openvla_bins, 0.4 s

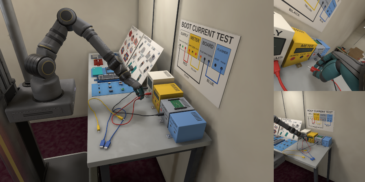R 18 29 894, 31 84 45, 60 20 -78, 7, tips 13 30 104, 20 48 106, 4 50 105. Base. Camera 541, 2 -87 -49

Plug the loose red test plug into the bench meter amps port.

144 133 154 152 184 160 0 128 128 128 128 128 128 128 128 128 128 128 128
